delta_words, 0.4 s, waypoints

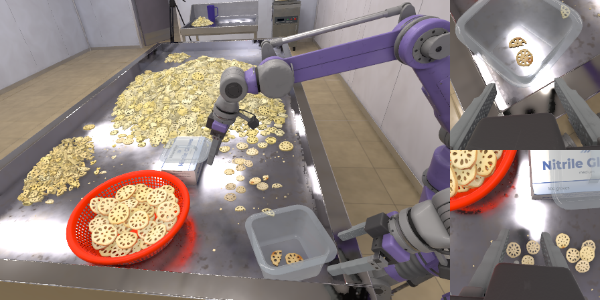R -66 460 626, -30 95 6, 26 2 96, 43. L 208 494 312, -49 82 31, 53 0 85, 80. Camera 605, -4 58 82, 100 6 0

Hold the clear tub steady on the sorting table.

R left 50 down 5 away 84 tipaway 2 ccw 7 tipleft 6 close 3 L left 11 down 14 away 8 close 3
